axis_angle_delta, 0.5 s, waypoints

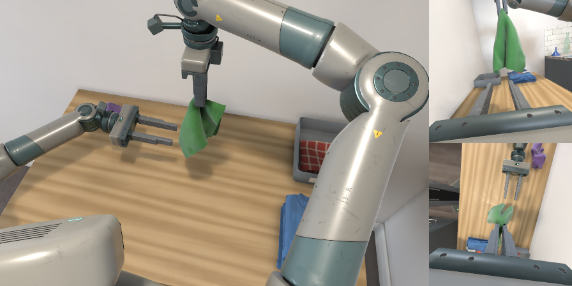R 558 5 403, 0 0 -100, 100 8 0, 9. L 590 111 183, 8 -99 -7, -100 -8 0, 46. Base. Camera 55 -149 961, 57 13 -81, 26 -97 2

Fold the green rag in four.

right position: 0.0 0.0 0.0; gripper: 0.5
left position: 0.5 -4.3 -0.2; rotation: -1.00 -0.04 0.00 2.8; gripper: 4.0
base: 0.0 0.0 0.0
